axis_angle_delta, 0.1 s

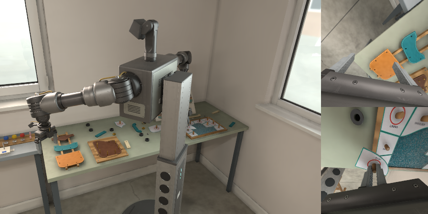R -58 -485 91, -28 9 -96, -30 -95 0, 12. L 577 259 132, 0 0 -100, 0 -100 0, 110. Base. Camera -482 1143 970, 34 -85 -41, -92 -39 5

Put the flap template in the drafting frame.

right position: -5.7 -3.9 -0.5; rotation: 0.00 0.00 1.00 11.0; gripper: 0.0
base: 0.0 0.0 0.0
